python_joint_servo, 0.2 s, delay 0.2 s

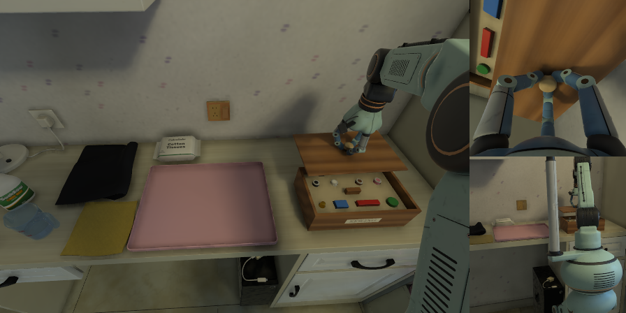R joints 18 25 76 4 69 -19, 524 -167 160, 2 0 -100, 100 0 2, 17, tips 0 -17 145, 13 8 145, -14 9 145. Torso joints 208. Base. Head -3 46. Camera 57 206 617, 70 -3 -72, -5 -100 0
arm.servo_j([0.314, 0.436, 1.324, 0.063, 1.196, -0.335])
arm.gripper.move(0.017)
arm.move_thumb(0.000, -0.017, 0.145)
arm.move_index(0.013, 0.008, 0.145)
arm.move_middle(-0.014, 0.009, 0.145)
torso.move(0.208)
base.move(0.000, 0.000, 0.000)
head.move(-0.049, 0.798)

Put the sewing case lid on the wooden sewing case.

arm.servo_j([0.378, 0.254, 1.692, 0.080, 1.024, -0.417])
arm.gripper.move(0.002)
arm.move_thumb(0.000, -0.004, 0.140)
arm.move_index(-0.003, 0.000, 0.136)
arm.move_middle(0.001, -0.001, 0.136)
